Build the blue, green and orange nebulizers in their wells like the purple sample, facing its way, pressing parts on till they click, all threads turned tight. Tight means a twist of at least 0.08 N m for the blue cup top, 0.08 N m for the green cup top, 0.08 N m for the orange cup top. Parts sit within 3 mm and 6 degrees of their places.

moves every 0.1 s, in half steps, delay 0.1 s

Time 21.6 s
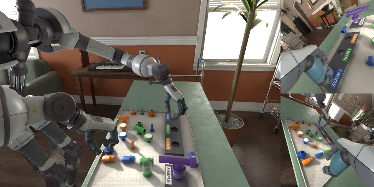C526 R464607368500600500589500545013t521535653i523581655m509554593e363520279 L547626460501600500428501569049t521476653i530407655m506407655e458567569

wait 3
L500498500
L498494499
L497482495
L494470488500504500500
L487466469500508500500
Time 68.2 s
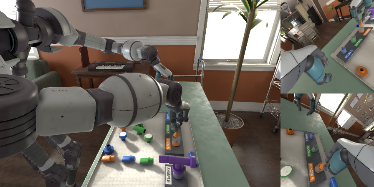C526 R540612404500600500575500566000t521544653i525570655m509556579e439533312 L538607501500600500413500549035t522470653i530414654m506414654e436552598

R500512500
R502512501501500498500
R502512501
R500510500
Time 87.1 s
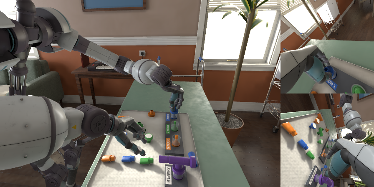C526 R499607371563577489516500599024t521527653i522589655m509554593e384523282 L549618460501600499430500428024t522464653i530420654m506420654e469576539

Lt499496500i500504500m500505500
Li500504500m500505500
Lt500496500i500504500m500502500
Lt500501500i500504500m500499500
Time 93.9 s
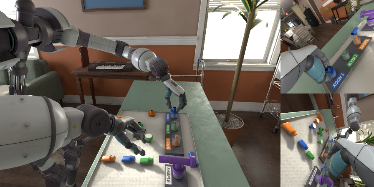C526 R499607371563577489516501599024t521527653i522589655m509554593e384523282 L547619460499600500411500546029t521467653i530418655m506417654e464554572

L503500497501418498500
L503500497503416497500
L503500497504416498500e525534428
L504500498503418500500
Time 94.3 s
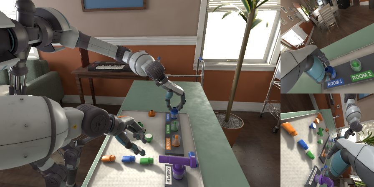C526 R499607371563577489516501599024t521527653i522589655m509554593e384523282 L548619460500600498401500488029t521467653i530418655m506417654e466562562

L504500498503418500500
L501502498504420501500e527530413
L501500498506440499500
L501498498506462499500
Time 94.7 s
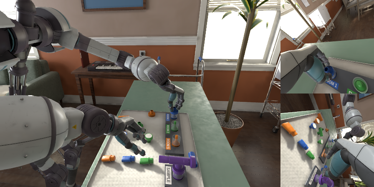C526 R499607371563577489516501599024t521527653i522589655m509554593e384523282 L549619460500600498423499437029t521467653i530418655m506417654e471568547

L500500500503482500500
hold
hold
hold
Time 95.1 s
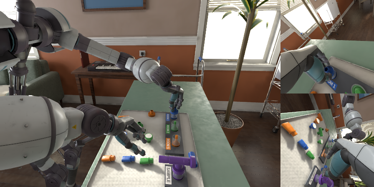C526 R499607371563577489516501599024t521527653i522589655m509554593e384523282 L549619460501600499430500428029t521467653i530418655m506417654e472570541

Lt500498500i500503500m500502500
Lt500494500i500506500m500505500
Li500506500
Lt500495500i500507500m500505500
Lt500495500i500506500m500505500
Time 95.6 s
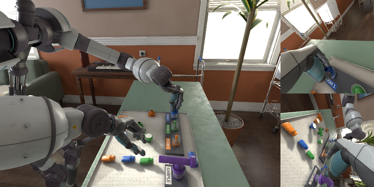C526 R499607371563577489516500599024t521527653i522589655m509554593e384523282 L549619460501600500430500428020t521463653i530423655m506421654e472570541

Lt500495500i500507500m500505500
Lt500500499i500501499m500505500
Lt501493498i500506498m500501499
Lt502483495i500511496m501504498
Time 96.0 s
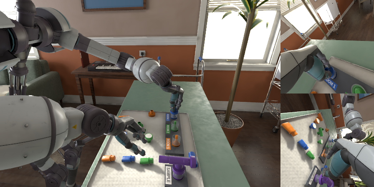C526 R499607371563577489516501599024t521527653i522589655m509554593e384523282 L549619460501600500430500428014t521461654i530427656m505426655e472570541

Lt503474491i500516494m501506496
L500500500500502500500t502476492
L500500500500512500500t502477492i499515494m500508497
L499502502500524500500i498515494
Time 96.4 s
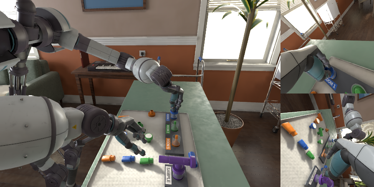C526 R499607371563577489516500599024t521527653i522589655m509554593e384523282 L549619460501600500430500429010t521458653i531429654m506425654e472570541

L499502502500540500500t503477492m500509496e490482544
L499504502499552502500t503475491i499516494m501509496
R500500500 L499506502499566502500t503474491i500517494m501509496
L496508502499578502500e478472578
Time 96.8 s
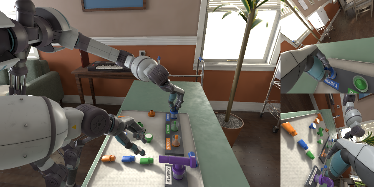C526 R499607371563577490516500599024t521527653i522589655m509554593e384523282 L549619459501600500414501449010t521458653i530430654m505426654e471567548

L497508503499582502500e476466581
L497510503497582500500e474466574
L497510503497582500500e475466565
L499510504496584502500e480466556
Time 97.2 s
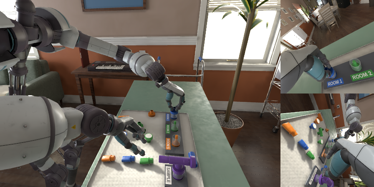C526 R499607371563577490516500599024t521527653i522589655m509554593e384523282 L548619459501600501400500503009t521458653i531431654m505426654e466560563

L499510504497582503500e487466544
L501510506497578503500e496462530
L502512504497572500500e506456518
L503512505497568500500
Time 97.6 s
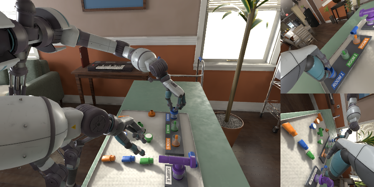C526 R499607371563577489516500599024t521527653i522589655m509554593e384523282 L547619460501600501418500558009t521458653i531431654m505426654e464552572

L502512504497564503500
L502514504499564504500
L503514503500564503500
L503516503499566502500
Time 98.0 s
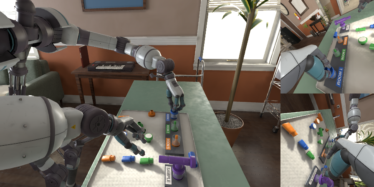C526 R499607371563577489516501599024t521527653i522589655m509554593e384523282 L547620460501600500454500589009t521458653i531431654m505426654e467547571

L502518504500572503500
L502518504500572503500
L504516501500568503500e531510440
L504516501500564503500e533504437
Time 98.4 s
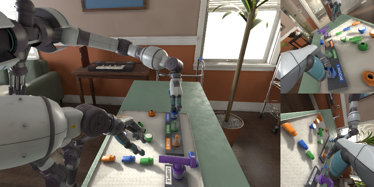C526 R499607371563577489516501599024t521527653i522589655m509554593e384523282 L547620461501600500501500600009t521458653i531431654m505426654e471550564

L504516501502562501500e533502434
L502518501503560503500e531504433
L503516500503558503500e532500428
L503516500503558503500e531498427
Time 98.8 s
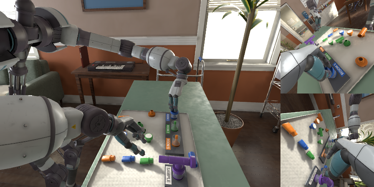C526 R499607371563577489516501599024t521527653i522589655m509554593e384523282 L548620462501600499544500590008t523457653i531431655m505426654e477550552

L506516499502560501500e529494426
L503516500502560501500e529492426
L503516500503560503500e528484427
L503516500503560503500e526482426
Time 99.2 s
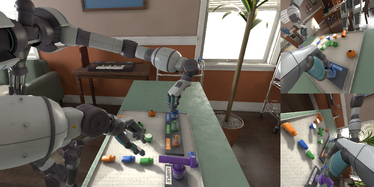C526 R499607371563577489516501599024t521527653i522589655m509554593e384523282 L548620462501600499576500565007t526456653i532430655m505427653e483548539

L504514498503560503500e520484428
L501514498503546500500
L501514498503524500500i497518492m501506498
hold
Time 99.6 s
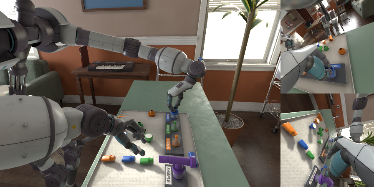C526 R499607371563577489516500599024t521527653i522589655m509554593e384523282 L549620462501600499595500531006t529455653i532429655m505428653e487544527

hold
hold
L500512500t498488496i500510497m501503499
L500508500t501500500i501500500m500501500
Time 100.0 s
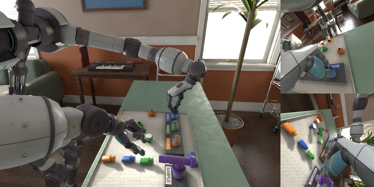C526 R499607371563577489516501599024t521527653i522589655m509554593e384523282 L549620462501600500596499528007t528455653i529428655m505428653e487544526

L502504501t500501500m500499500
L502502501i499500500
Lt499500500i499499500m500499500
L500500500t499501500m500499500
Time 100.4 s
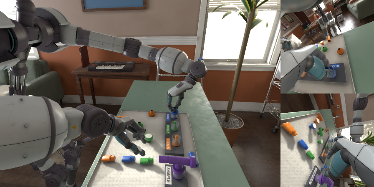C526 R499607371563577489516500599024t521527653i522589655m509554593e384523282 L549620462501600500596499528010t529457653i530426655m505427654e488544526

L498494499t499505500i500495500m500495500
L498484499t495511500i500490499m501490500
L493470499500492500500t494513500i500487499m501487500
L485460496500482500500t495508500i500492499m501493500
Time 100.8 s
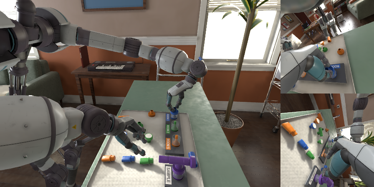C526 R499607371563577489516500599024t521527653i522589655m509554593e384523282 L549618462501600500596499528020t527462653i530421655m505421654e488543526

L474468494500468500500t497503500i500498500
L465486492500454500500e479504570
L456502490499444502500t499500500e469512586
L453506488497438500500e464514592
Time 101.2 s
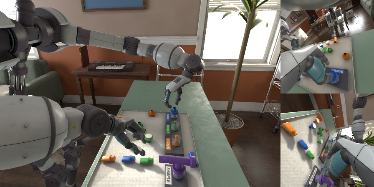C526 R499607371563577490516500599024t521527653i522589655m509554593e384523282 L544612460501600501588498548035t522470653i530414655m506414654e485543537

L449510487497436500500m500500501
L449508487497436500500
L447510486497436500500
L449510487497434500500e452506582
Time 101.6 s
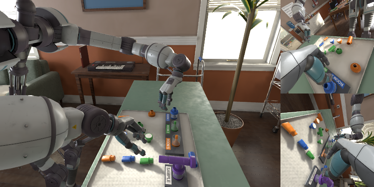C526 R499607371563577490516500599024t521527653i522589655m509554593e384523282 L534613458501600502558498581035t522470653i530414655m506414655e477545556

L449510487497434500500e453498577
L449510487496434499500e456494570
L449512487497436500500
L449510487497436500500
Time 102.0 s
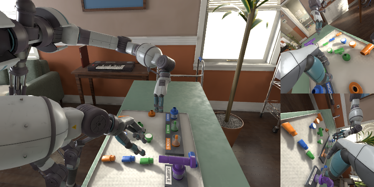C526 R499607371563577490516500599024t521527653i522589655m509554593e384523282 L523615455500600501515498599035t522470653i530414655m506414655e468545571

L449508484498438499500e463508542
L449510484498438499500e456544532
L449510487498438499500e452568521
L449512487498436499500e459564513
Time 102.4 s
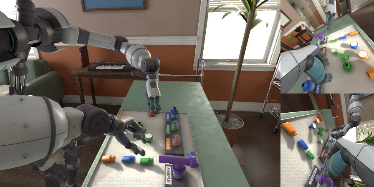C526 R499607371563577490516500599024t521527653i522589655m509554593e384523282 L513617452500600501470499595035t522470653i530414655m506414655e460547579

L450508485500436497500e470554502
L450508485500436497500
L454510486501442498500
L462508487501450498500
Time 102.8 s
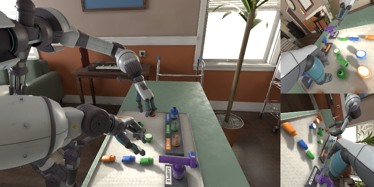C526 R499607371563577490516500599024t521527653i522589655m509554593e384523282 L502618449500600499431500572035t522470653i530414655m506414655e453560580

L474506491501462498500
L483504496501476498500
L491502498501488498500
hold
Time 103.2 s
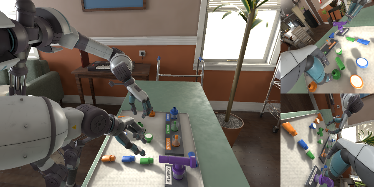C526 R499607371563577490516500599024t521527653i522589655m509554593e384523282 L496619447500600499413501550035t522470653i530414655m506414655e452568576

L500502500
hold
hold
hold
L498504496
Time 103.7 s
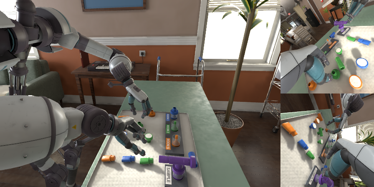C526 R499607371563577489516501599024t521527653i522589655m509554593e384523282 L496619447501600499413501549035t522470653i530414655m506414655e452569575

L496508492502500501500
L496518489
L498528490
L498540496e494510498
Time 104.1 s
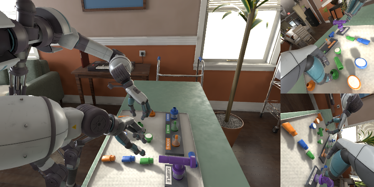C526 R499607371563577489516501599024t521527653i522589655m509554593e384523282 L495622445500600500413500549035t522470653i530414655m506414655e452570573

L498544499
L499542502
L497538500
L500526500
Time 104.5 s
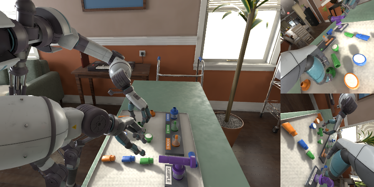C526 R499607371563577489516501599024t521527653i522589655m509554593e384523282 L495631445500600500413500549035t522470653i530414655m506414655e451573573

L500516500
L500508500
hold
hold
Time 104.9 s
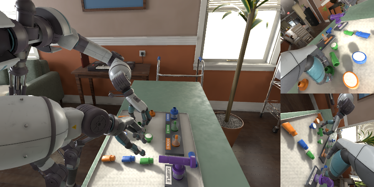C526 R499607371563577489516501599024t521527653i522589655m509554593e384523282 L495634445500600500413500549035t522470653i530414655m506414655e449575572

hold
L500498500497500500500t499497500i500503500m500504500
Lt499496500i500505500m500506500
Lt500496500i500505500m500506500
Lt500496500i500505500m500506500
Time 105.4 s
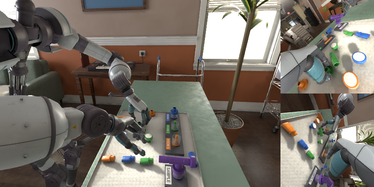C526 R499607371563577489516500599024t521527653i522589655m509554593e384523282 L495634445500600499413501549028t521467653i530418655m506418655e449575573

Lt500496500i500505500m500506500
Li500505500m500506499
Lt500496500i500505500m500506499
Lt500496500i500505500m500506500
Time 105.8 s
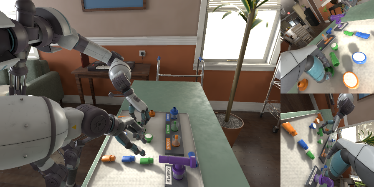C526 R499607371563577489516500599024t521527653i522589655m509554593e384523282 L495634445500600499413501549018t521463653i530424655m506425654e449575573

Lt500501500i500505500m501500500
Li500506500m500499500
Lt500494499i500503499m500503499
Lt501483496i500507497m500507498
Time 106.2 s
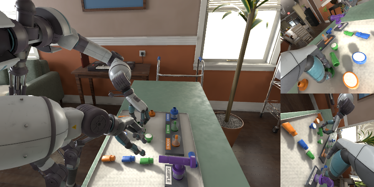C526 R499607371563577489516501599024t521527653i522589655m509554593e384523282 L495633445500600499413501549016t521464653i530429655m506427655e449575573

Lt502481495i500507496
Lt502481494i499510496m500507497
L507494498500496500500t502481494i499511496
L515482494500488500500t501482494m501508497
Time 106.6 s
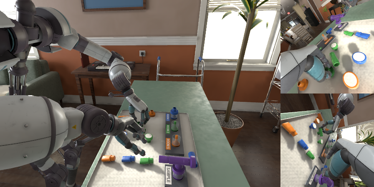C526 R499607371563577489516501599024t521527653i522589655m509554593e384523282 L495633445500600499412501548011t522460653i530429654m505428655e449575573

L532464490500476500500
L548446485500464500500e537504455
L564430482502452501500t501481494i500513495m501509496e550502435
L575422478502442501500t501479493i500514494e557504415
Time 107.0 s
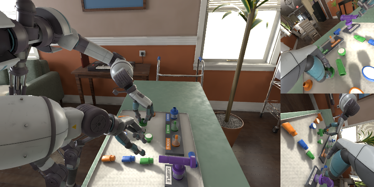C526 R499607371563577489516501599024t521527653i522589655m509554593e384523282 L503625443500600498405500530011t522459653i530429654m506428655e453576568

L581430476503438500500t501476492i499515494m501511495e555506403
L581446476503438500500t501475491e553508396
L581468476503436500500e546510393
L583482474501436498500m500512494e539508392
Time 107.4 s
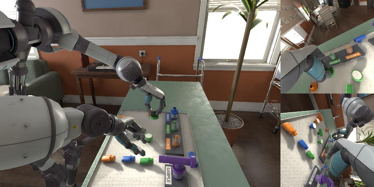C526 R499607371563577489516501599024t521527653i522589655m509554593e384523282 L519612438499600498401499487010t522459653i530430654m506428655e464577550

L581494476501438498500e534506391
L579500476503438500500e530504393
L572508478503444500500e524502398
L560510480503454497500e517498413
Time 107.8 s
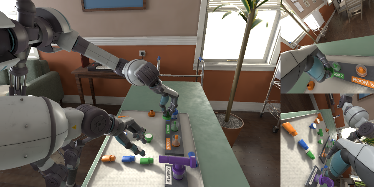C526 R499607371563577489516501599024t521527653i522589655m509554593e384523282 L536611434499600498416498445010t522459653i529430654m505428655e471579528

L541516487503466497500e509498438
L525516492501480498500
L511512499501490498500
Lt500478493i500513495m502511495
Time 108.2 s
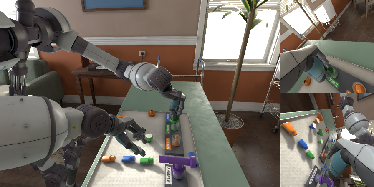C526 R499607371563577489516501599024t521527653i522589655m509554593e384523282 L544613431499600499430498429010t522459653i529430654m505428655e473578514

Lt499484495i500510497m502509496
hold
Lt499483495i499509497
L502502501
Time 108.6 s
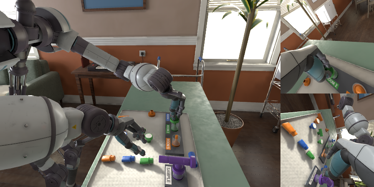C526 R499607371563577489516501599024t521527653i522589655m509554593e384523282 L544614431500600499430499428010t522460653i530430654m506428655e473578514

L502506501
L502510501
L502512501
L502514501
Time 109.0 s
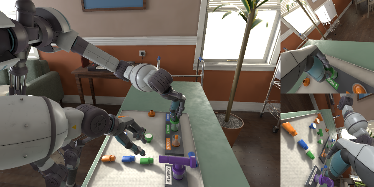C526 R499607371563577489516501599024t521527653i522589655m509554593e384523282 L544615431500600499430499428011t522460653i530430654m506428655e473579514

L502516501
L500516500
L500516500500502500500t500480494
L500518500500512500500t500477492i500511495m500510495
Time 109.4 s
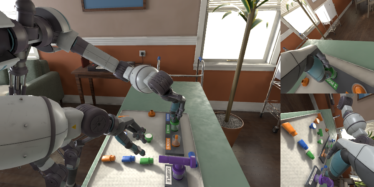C526 R499607371563577489516500599024t521527653i522589655m509554593e384523282 L544617431500600499430499428011t522461653i530431654m506429654e472580514

L502518501500524500500t500475491i500512495m500510495
L502518501502540501500t501473490m501510495
L499516502500554503500e500488564
L500516503499568502500t499474491e497482583
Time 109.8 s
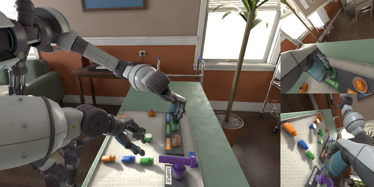C526 R499607371563577490516500599024t521527653i522589655m509554593e384523282 L544618431500600500417500444009t524460653i531432653m505430653e472579518

L500516503497578500500t499474491i499514495m501508498e492480592
L499514502499582502500e488478591
L497510500499584502500i498515494m500510496e489474586
L496510502496584502500e488472581
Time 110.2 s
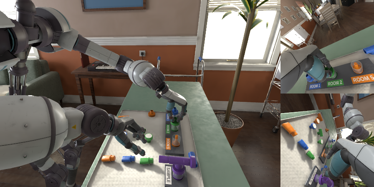C526 R499607371563577490516500599024t521527653i522589655m509554593e384523282 L544618431500600501400500495009t524459653i531431654m506428654e472574535

L497510503496584502500e490470572
L499510504497584503500e492466561
L499510504497584503500e498464547
L499510504496580502500e502462535
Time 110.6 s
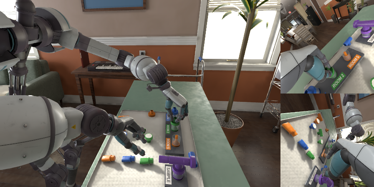C526 R499607371563577489516500599024t521527653i522589655m509554593e384523282 L543618431500600501415500553009t524459653i530431654m505429654e471567548

L499510504497576500500e512454523
L501510506499574502500e516458508
L502510507499574502500e516474493
L502510504497574503500
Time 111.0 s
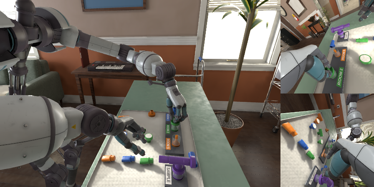C526 R499607371563577489516501599024t521527653i522589655m509554593e384523282 L543619432501600501455500589008t524459653i530431654m505429654e473558553

L502510504500574503500
L502510504500576503500
L503512503500580503500
L503512503500582503500
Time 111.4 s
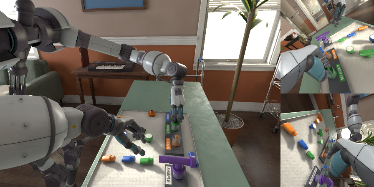C526 R499607371563577489516501599024t521527653i522589655m509554593e384523282 L543619433501600500506500600008t524459653i530431654m505429654e477557546

L503510503502582501500e532490416
L504512501502584501500e533482408
L504512501502584501500e531478399
L504510501502576501500
